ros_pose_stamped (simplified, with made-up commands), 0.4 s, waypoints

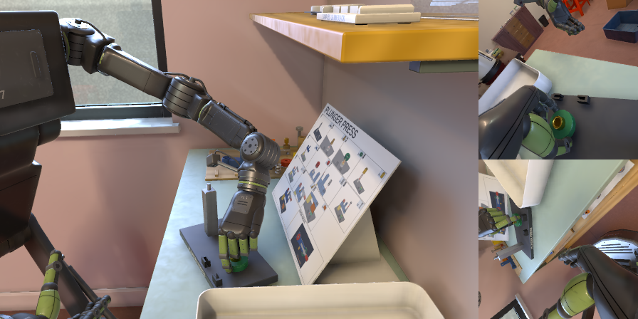R 402 -178 101, -37 91 17, 34 30 -89, 96, tips 15 -12 123, 21 106 124, 4 106 125, -13 107 122, -28 104 102. L 568 54 38, 0 0 -100, -3 100 0, 29, tips 15 -17 124, 15 -77 125, 6 -45 63, -10 -42 56, -22 -42 51. Base. Camera 859 -511 504, -41 83 -37, 90 43 -3
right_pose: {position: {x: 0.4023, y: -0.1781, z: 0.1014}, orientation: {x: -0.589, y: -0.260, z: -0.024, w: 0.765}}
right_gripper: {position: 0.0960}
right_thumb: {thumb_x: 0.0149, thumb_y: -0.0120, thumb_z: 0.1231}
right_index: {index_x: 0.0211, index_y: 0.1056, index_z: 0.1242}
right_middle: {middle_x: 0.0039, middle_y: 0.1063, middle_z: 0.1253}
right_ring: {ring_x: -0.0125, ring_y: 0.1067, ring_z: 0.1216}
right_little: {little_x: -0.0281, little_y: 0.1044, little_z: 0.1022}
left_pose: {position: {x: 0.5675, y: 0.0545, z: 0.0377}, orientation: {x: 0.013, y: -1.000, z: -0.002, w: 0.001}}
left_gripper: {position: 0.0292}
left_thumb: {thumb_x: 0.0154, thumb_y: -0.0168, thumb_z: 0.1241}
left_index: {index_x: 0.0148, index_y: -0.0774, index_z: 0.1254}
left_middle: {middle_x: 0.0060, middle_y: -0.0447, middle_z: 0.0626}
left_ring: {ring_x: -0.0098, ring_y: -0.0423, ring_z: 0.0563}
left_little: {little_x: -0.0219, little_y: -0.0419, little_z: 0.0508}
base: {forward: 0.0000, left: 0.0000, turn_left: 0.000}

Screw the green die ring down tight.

right_pose: {position: {x: 0.4022, y: -0.1784, z: 0.1014}, orientation: {x: -0.590, y: -0.261, z: -0.024, w: 0.764}}
left_pose: {position: {x: 0.5674, y: 0.0541, z: 0.0373}, orientation: {x: -0.062, y: -0.998, z: -0.001, w: 0.003}}
left_gripper: {position: 0.0375}
left_thumb: {thumb_x: 0.0157, thumb_y: -0.0098, thumb_z: 0.1241}
left_index: {index_x: 0.0147, index_y: -0.0837, index_z: 0.1253}
left_middle: {middle_x: 0.0060, middle_y: -0.0438, middle_z: 0.0664}
left_ring: {ring_x: -0.0099, ring_y: -0.0406, ring_z: 0.0584}
left_little: {little_x: -0.0221, little_y: -0.0411, little_z: 0.0535}
base: {forward: 0.0001, left: 0.0001, turn_left: 0.000}
